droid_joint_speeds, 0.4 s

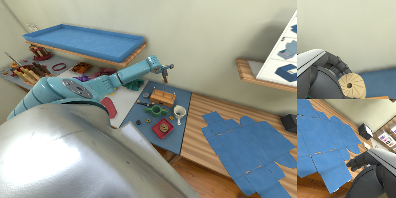R joints -13 42 9 116 36 -63 12, 385 -398 155, 0 0 -100, 100 0 0, 96, tips 15 -12 123, 21 106 124, 4 106 125. L joints 31 49 -25 95 29 -67 76, 565 388 249, 29 -30 -91, -72 -70 0, 48, tips 15 -14 124, 24 -77 125, 6 -77 125. Torso joints 446. Base. Head 47 50. Camera 83 56 699, 44 47 -77, 73 -68 0

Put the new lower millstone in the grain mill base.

[0.00, 0.00, 0.00, 0.00, 0.00, 0.00, 0.00, 0.00, 0.000, 0.000, 0.000, 0.000, 0.000, 0.000, 0.000, 0.000, 0.000, 0.04, -0.04, -0.05, -0.05, -0.06, -0.04, -0.03, 0.65, 0.000, 0.000, 0.000, 0.000, 0.000, 0.000, 0.000, 0.000, 0.000, 0.000, 0.000, 0.000, 0.000, 0.00, 0.00]
